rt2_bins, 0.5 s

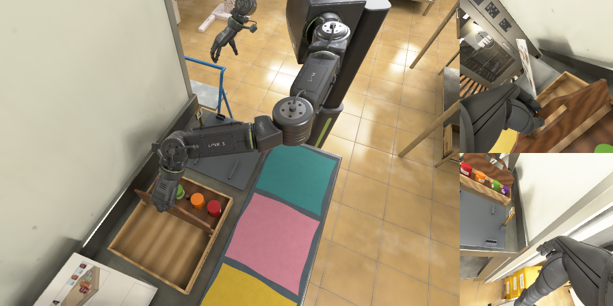R 378 -29 222, 0 0 -100, 92 39 0, 81, tips 13 -10 103, 18 89 104, 3 90 105, -11 90 102, -24 88 86. L 583 583 185, 4 3 -100, -49 -87 -5, 2, tips 11 -31 104, 18 -46 105, 3 -46 105, -8 -36 47, -19 -35 42. Base. Camera 381 839 857, 0 -53 -85, -100 5 -3

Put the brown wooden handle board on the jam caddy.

0 128 128 128 128 128 128 0 128 128 128 128 128 128 128 128 128 128 128 128 128 128 128 128 128 123 128 128 129 255 128 128 128 128 128 128 128 128 128 128 128 128 128 128 128 128 128 128
